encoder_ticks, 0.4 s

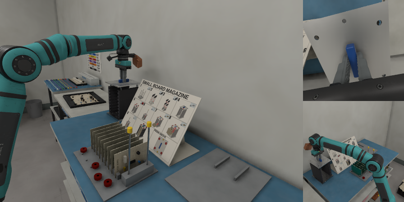R joints -8 16 70 0 94 15, 805 107 239, 0 0 -100, 12 99 0, 16. Base. Camera 120 -718 463, 72 61 -32, 66 -75 4
1956,2227,2843,2049,3120,2216,16,0,0,2048

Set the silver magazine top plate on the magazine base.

1956,2225,2855,2049,3110,2216,7,0,0,2048
